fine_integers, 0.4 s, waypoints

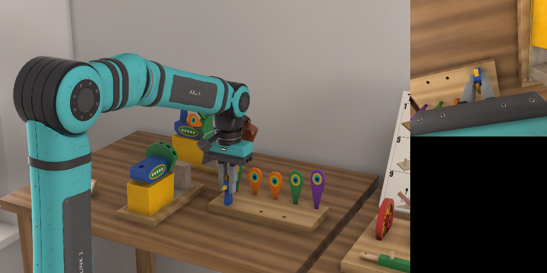R 609 -134 67, 0 1 -100, 19 98 1, 13. Base. Camera -848 -605 745, 89 32 -34, 34 -94 -1
60946,-13422,6704,2937,31277,81,1330,0,0,0

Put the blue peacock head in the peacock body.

60614,-12524,11612,2935,31263,70,0,2,5,0
